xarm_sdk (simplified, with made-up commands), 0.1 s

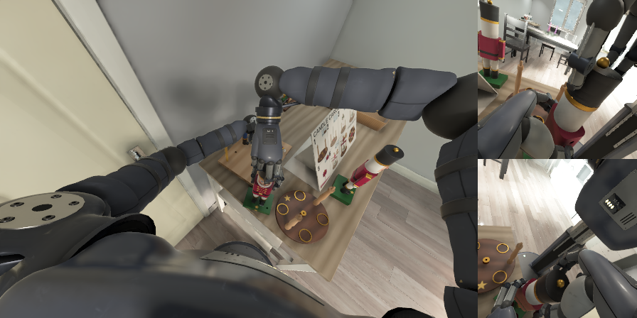R 373 10 295, 0 0 -100, -96 -29 0, 58, tips 15 10 124, 24 83 125, 6 83 126, -10 39 65, -22 39 60. L 378 8 178, -83 3 -55, 4 100 0, 59, tips 16 -9 124, 24 -83 125, 6 -83 125, -10 -43 56, -22 -42 51. Base. Head 17 56. Camera 118 21 696, 53 16 -83, 29 -96 0
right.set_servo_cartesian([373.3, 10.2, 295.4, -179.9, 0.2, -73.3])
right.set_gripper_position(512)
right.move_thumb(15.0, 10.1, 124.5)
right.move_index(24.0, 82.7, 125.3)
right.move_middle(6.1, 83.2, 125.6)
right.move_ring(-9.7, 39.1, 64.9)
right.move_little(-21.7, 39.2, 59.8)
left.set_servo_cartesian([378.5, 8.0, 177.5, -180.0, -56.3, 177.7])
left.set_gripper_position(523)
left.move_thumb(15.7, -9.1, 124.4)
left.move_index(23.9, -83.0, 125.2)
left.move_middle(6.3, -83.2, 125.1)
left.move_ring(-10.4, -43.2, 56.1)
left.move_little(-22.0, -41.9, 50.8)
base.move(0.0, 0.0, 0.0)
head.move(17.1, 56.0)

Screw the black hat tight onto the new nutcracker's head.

right.set_servo_cartesian([373.7, 9.8, 295.1, -180.0, 0.2, -51.8])
right.set_gripper_position(494)
right.move_thumb(15.0, 12.7, 124.5)
right.move_index(24.0, 80.3, 125.3)
right.move_middle(6.1, 80.7, 125.6)
right.move_ring(-9.7, 40.0, 65.6)
right.move_little(-21.5, 39.3, 59.9)
left.set_servo_cartesian([378.4, 7.9, 177.4, -180.0, -56.3, 177.8])
left.set_gripper_position(390)
left.move_thumb(17.1, -40.2, 119.2)
left.move_index(22.6, -66.6, 123.2)
left.move_middle(5.8, -69.2, 122.1)
left.move_ring(-10.7, -42.7, 55.8)
left.move_little(-21.5, -41.9, 50.7)
